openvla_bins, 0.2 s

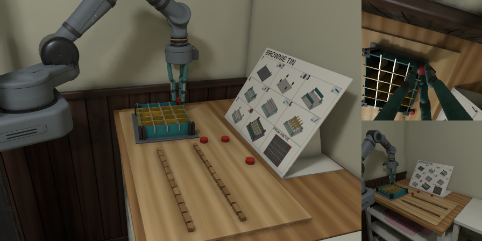R -6 -92 1169, 0 91 41, 32 -39 87, 25. Base. Camera 470, 0 -91 -41

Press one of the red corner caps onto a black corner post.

128 132 130 128 128 128 30 128 128 128
